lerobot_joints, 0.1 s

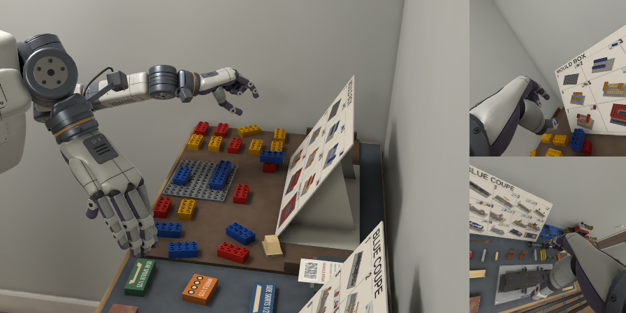R joints 107 26 -86 90 -108 85 -117, 621 -65 1224, 0 0 -100, 100 0 0, 96, tips 15 -12 123, 21 106 124, 4 106 125, -13 107 122, -28 104 102. L joints -49 25 64 130 4 -44 55, 258 682 1080, 41 56 -72, -35 -63 -69, 28, tips 15 -17 124, 15 -76 126, 6 -44 75, -10 -40 66, -21 -39 60. Torso joints 756. Base. Camera 1239 -588 1742, -56 70 -45, 77 63 2
{"right_j1.pos": 106.7, "right_j2.pos": 26.1, "right_j3.pos": -85.6, "right_j4.pos": 89.5, "right_j5.pos": -108.1, "right_j6.pos": 85.3, "right_j7.pos": -116.5, "right_grip.pos": 100, "right_thumb_x.pos": 15.0, "right_thumb_y.pos": -12.0, "right_thumb_z.pos": 123.1, "right_index_x.pos": 21.1, "right_index_y.pos": 105.6, "right_index_z.pos": 124.2, "right_middle_x.pos": 4.0, "right_middle_y.pos": 106.3, "right_middle_z.pos": 125.3, "right_ring_x.pos": -12.5, "right_ring_y.pos": 106.7, "right_ring_z.pos": 121.6, "right_little_x.pos": -28.1, "right_little_y.pos": 104.4, "right_little_z.pos": 102.2, "left_j1.pos": -48.9, "left_j2.pos": 25.3, "left_j3.pos": 64.1, "left_j4.pos": 129.9, "left_j5.pos": 3.5, "left_j6.pos": -44.3, "left_j7.pos": 54.6, "left_grip.pos": 29, "left_thumb_x.pos": 15.1, "left_thumb_y.pos": -17.0, "left_thumb_z.pos": 124.4, "left_index_x.pos": 15.3, "left_index_y.pos": -75.9, "left_index_z.pos": 125.7, "left_middle_x.pos": 6.3, "left_middle_y.pos": -43.7, "left_middle_z.pos": 74.5, "left_ring_x.pos": -9.8, "left_ring_y.pos": -40.2, "left_ring_z.pos": 66.2, "left_little_x.pos": -20.9, "left_little_y.pos": -38.7, "left_little_z.pos": 59.7, "t1.pos": 756.5, "forward.pos": 0.0, "left.pos": 0.0, "turn_left.pos": 0.0}

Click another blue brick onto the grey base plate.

{"right_j1.pos": 106.8, "right_j2.pos": 26.1, "right_j3.pos": -85.5, "right_j4.pos": 89.5, "right_j5.pos": -108.0, "right_j6.pos": 85.3, "right_j7.pos": -116.6, "right_grip.pos": 100, "right_thumb_x.pos": 14.9, "right_thumb_y.pos": -12.0, "right_thumb_z.pos": 123.1, "right_index_x.pos": 21.1, "right_index_y.pos": 105.6, "right_index_z.pos": 124.3, "right_middle_x.pos": 3.9, "right_middle_y.pos": 106.3, "right_middle_z.pos": 125.3, "right_ring_x.pos": -12.6, "right_ring_y.pos": 106.7, "right_ring_z.pos": 121.6, "right_little_x.pos": -28.1, "right_little_y.pos": 104.4, "right_little_z.pos": 102.2, "left_j1.pos": -50.8, "left_j2.pos": 25.9, "left_j3.pos": 63.6, "left_j4.pos": 131.0, "left_j5.pos": 7.2, "left_j6.pos": -50.7, "left_j7.pos": 51.7, "left_grip.pos": 29, "left_thumb_x.pos": 15.1, "left_thumb_y.pos": -16.9, "left_thumb_z.pos": 124.4, "left_index_x.pos": 15.2, "left_index_y.pos": -75.9, "left_index_z.pos": 125.7, "left_middle_x.pos": 6.3, "left_middle_y.pos": -43.7, "left_middle_z.pos": 74.9, "left_ring_x.pos": -10.0, "left_ring_y.pos": -40.2, "left_ring_z.pos": 66.8, "left_little_x.pos": -20.7, "left_little_y.pos": -38.7, "left_little_z.pos": 59.8, "t1.pos": 755.7, "forward.pos": -0.1, "left.pos": 0.0, "turn_left.pos": 0.0}
